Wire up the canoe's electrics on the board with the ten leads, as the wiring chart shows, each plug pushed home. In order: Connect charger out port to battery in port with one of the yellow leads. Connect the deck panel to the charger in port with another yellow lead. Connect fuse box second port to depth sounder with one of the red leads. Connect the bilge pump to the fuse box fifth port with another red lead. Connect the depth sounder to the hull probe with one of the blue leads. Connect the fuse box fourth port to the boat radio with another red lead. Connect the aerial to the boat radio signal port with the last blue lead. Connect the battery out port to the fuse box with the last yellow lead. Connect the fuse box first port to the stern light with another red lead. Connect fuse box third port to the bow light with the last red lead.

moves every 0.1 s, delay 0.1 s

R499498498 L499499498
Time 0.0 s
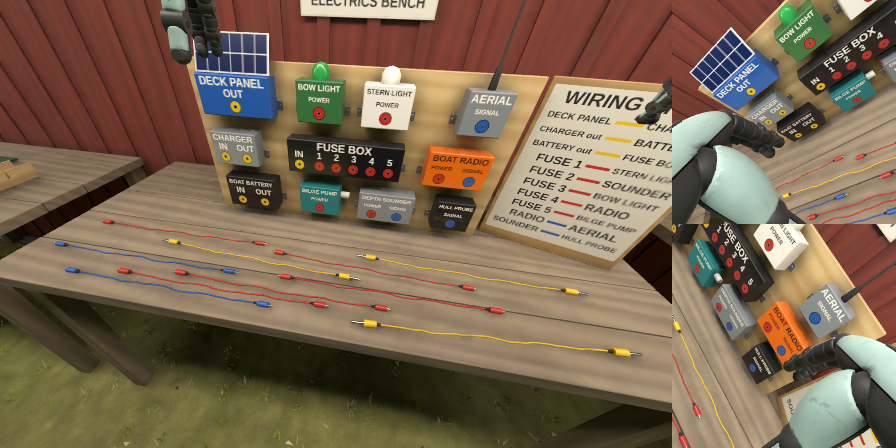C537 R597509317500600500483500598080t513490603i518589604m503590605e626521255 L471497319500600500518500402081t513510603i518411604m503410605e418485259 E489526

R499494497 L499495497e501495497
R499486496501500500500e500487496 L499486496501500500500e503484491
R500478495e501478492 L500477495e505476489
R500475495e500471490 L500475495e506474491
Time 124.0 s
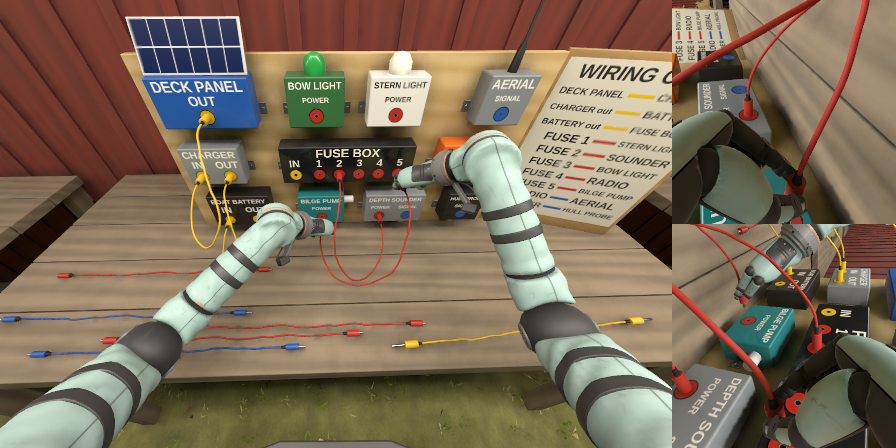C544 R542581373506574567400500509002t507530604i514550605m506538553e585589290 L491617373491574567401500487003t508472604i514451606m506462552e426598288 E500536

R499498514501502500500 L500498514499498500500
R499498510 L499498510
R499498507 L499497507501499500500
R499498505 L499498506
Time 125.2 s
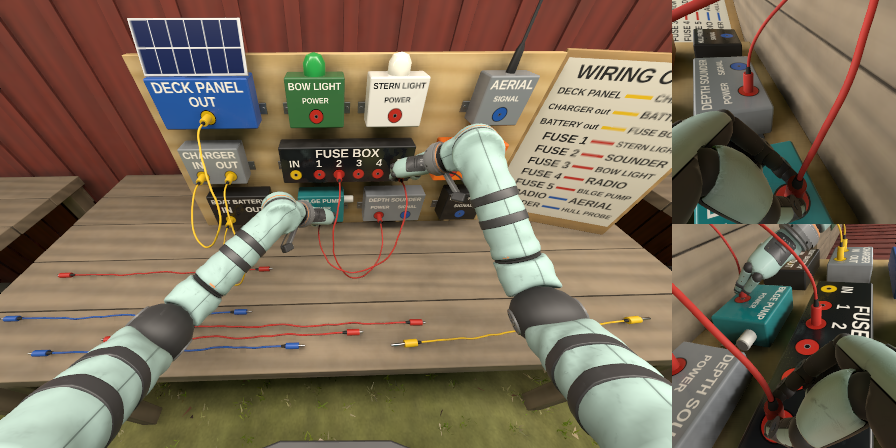C544 R541580383508574567401500512001t506530604i515548605m506538553e581585295 L491616382489574566401500484003t507473604i513454605m506462552e431593294 E500536

Lt503479492i503517492
Li501515493
Lt504480493i503516493
hold
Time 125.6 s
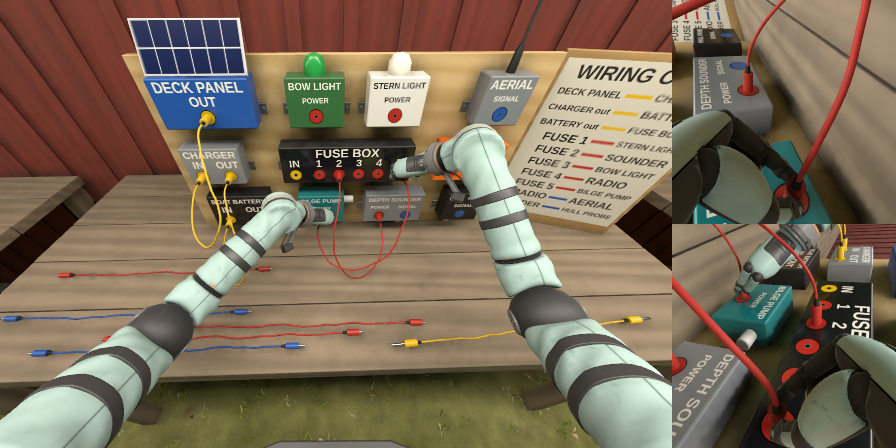C544 R542580383508574567401500513000t501530602i514547604m506538553e581585295 L491616382489574566401500484002t505473603i514454605m506462552e431594294 E500536

hold
R498501501 Lt504479492
L500500501
R497502501 L501500500
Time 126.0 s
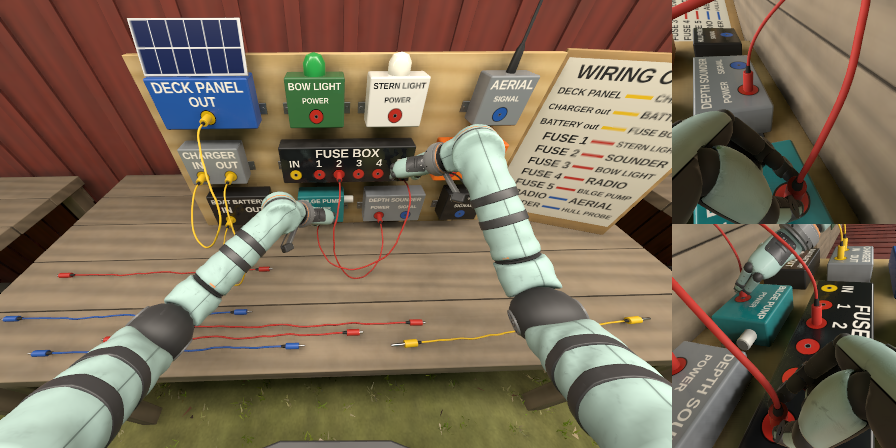C544 R542581383508574567401500513000t500531602i514546604m506538553e581586295 L491616382489574566401500484002t505472603i515455605m506462552e431593294 E500536

R496502501 L502500500
R497502501
R497502502 L501500502
hold
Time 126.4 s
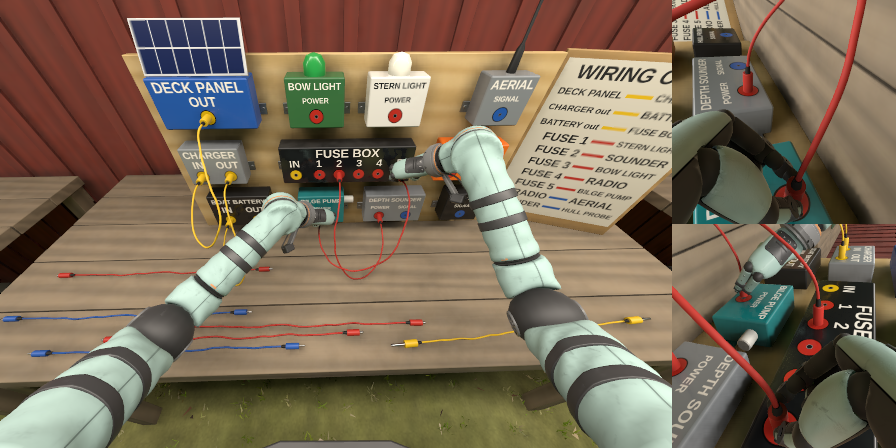C544 R541581383509573567401500513000t499531602i514545604m506538553e581586295 L491617382489574566401500483002t504472603i515455605m506462552e431594293 E500536

R498501503 L500500502
Lt506479493i502514494
hold
hold
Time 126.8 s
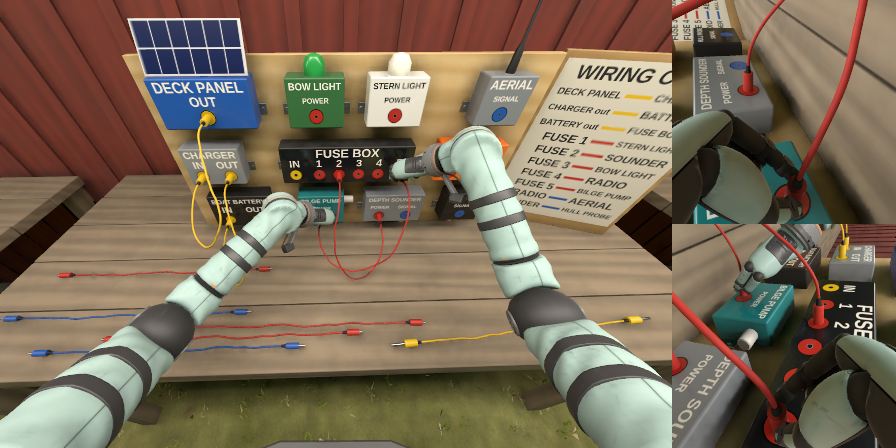C544 R541581383509573567401500513000t498530602i514544603m506538553e580586295 L491616383489574566401500483001t505472603i518455605m506462552e431594294 E500536

Rt507518494i502490495 Lt505479492i497511495
Lt505480492
Rt508523492i502487494 L501500501t507476490i498515492m500500501
Rt510528488i503483491 Lt509472487i503524487
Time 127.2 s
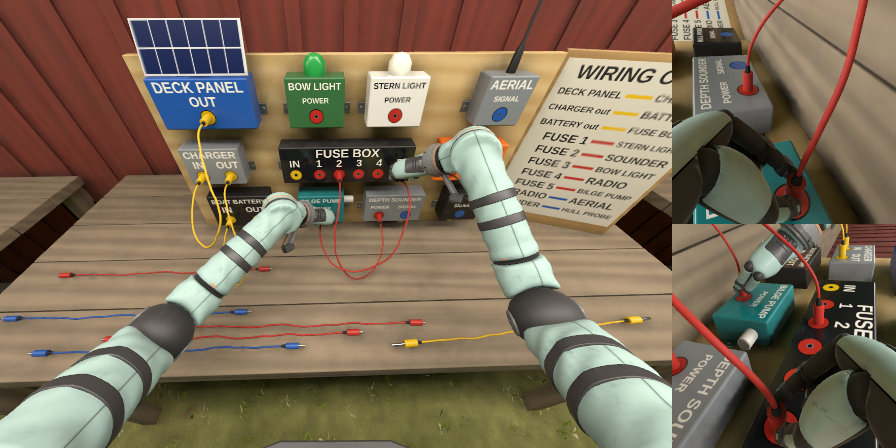C544 R541581383509573568401500513000t498531601i515544603m506538553e580586295 L491617383489574566401500483000t504470603i515453605m506462552e431594294 E500536

L501500503t509472486i504526485
R498501501499499499500t519522491i501480488 L501500504
R499501502500499497500t518512497i502487492e495499503 L501500504500501503500i504525486
R500499502500500492500t513508498i501493496 L502499505500501508500
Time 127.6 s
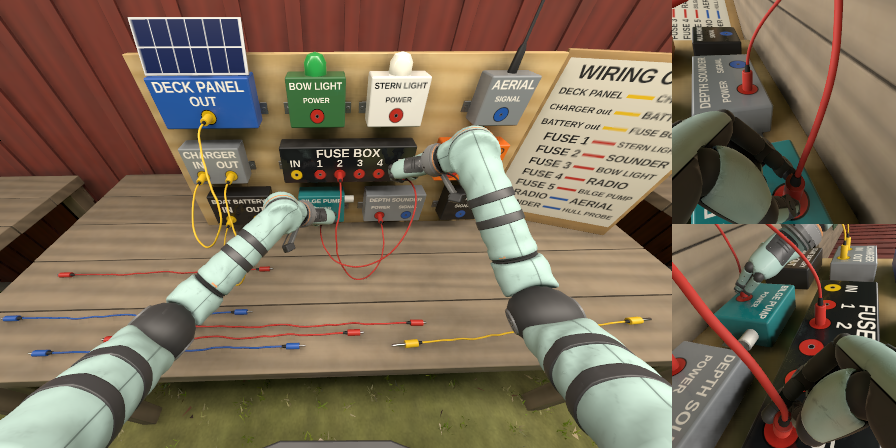C544 R541582383509573567401501512000t505550595i517528596m506539552e581586295 L492617383488574566401499484000t503470602i515454605m506462553e432593294 E500536

R501498501500500489500t508507497i501497499 L502499505500500511500
R501499502500500492500t507505498i500501501 L501499505499500508500
R501500503500500499500t505499501i499507504m500499499 L500499505499500502500
R501500502500500507500t504494504i498511506 L500500505500501493500t511473488i504526485
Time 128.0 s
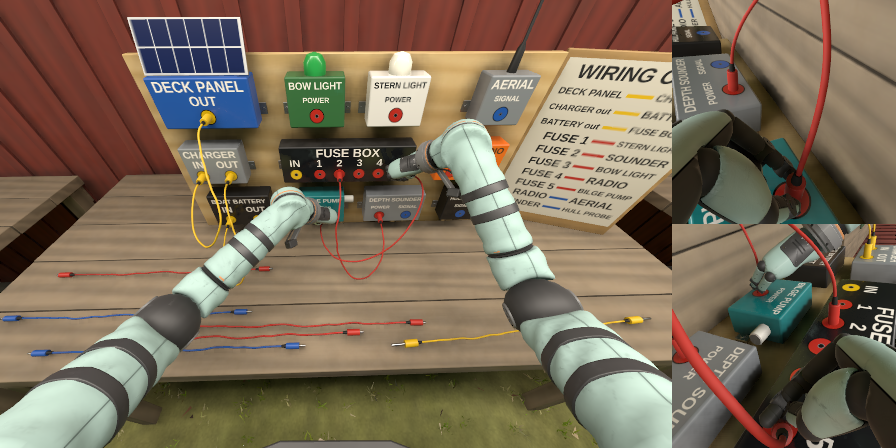C544 R541581385517572568401512512000t509549597i517527595m506539553e579583297 L492617384480573566402488484000t504471602i515455605m506462553e434591296 E500536

R502500501499500513500 L499500505501501486500
R502500501499500516500t504482507i497517509m499497509 L498500505501500484500
R502500501500500516500t504487506i498513508 L498500505501500484500
R501500501500500513500t504489505i497513506 L498500505500501487500
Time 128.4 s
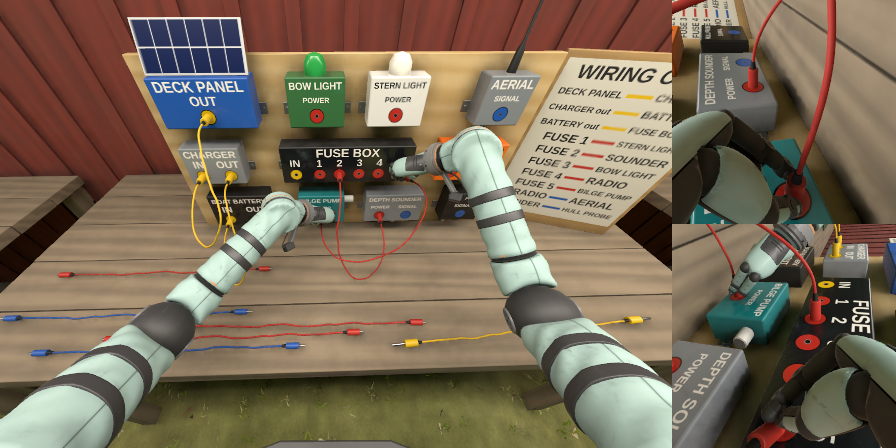C544 R541581385503574567401493512000t508543600i516533600m505537557e579586296 L492617384494575566402507484000t505471603i515455605m506462553e432593294 E500536

R501500501500500510500i498514505 L498500505500501490500
Rt505493504
R500500501t506494503i499505503
R500500501500500500500t507505497i501493497m500500498
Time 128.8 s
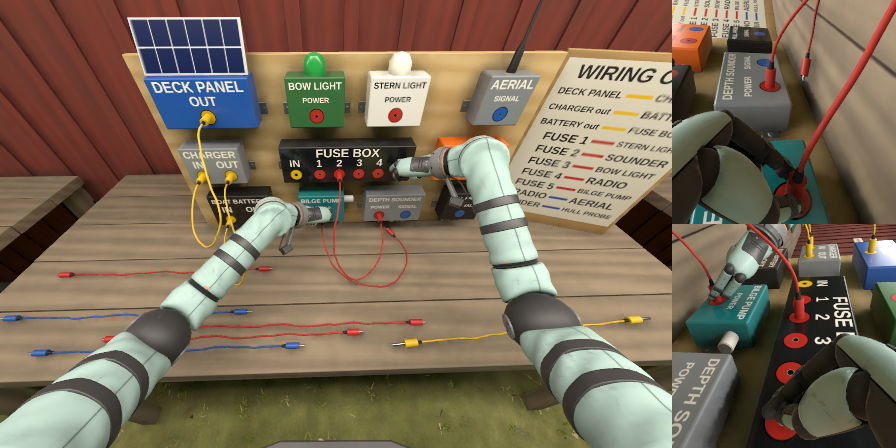C544 R541582385494574567403481512000t507543601i515536602m505536562e579588294 L492617384503575566403518484001t506471603i515454605m506462553e430595292 E500536

Rt508516491i503482490m501500497 L499500505500500499500
Rt509519489i504481487
Rt507514493i502488492m500500497
Rt505504499i501499499 L500500500500500500500
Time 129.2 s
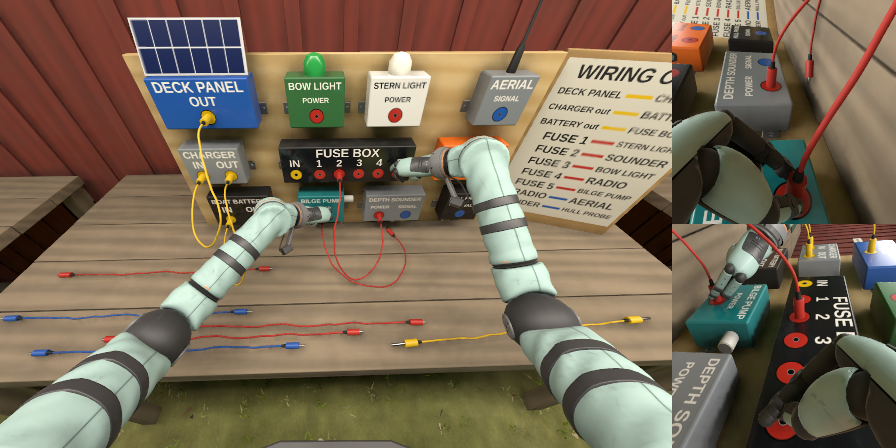C544 R541582385494574567403481512000t508546599i517528599m506537560e579588294 L492617384503575566403519484001t506471603i515454605m506462553e430595292 E500536

Rt504496502i499507503
Rt504491505i499512505m500500497
Rt504492504
Rt504494503i500508503m500500498 L500499502
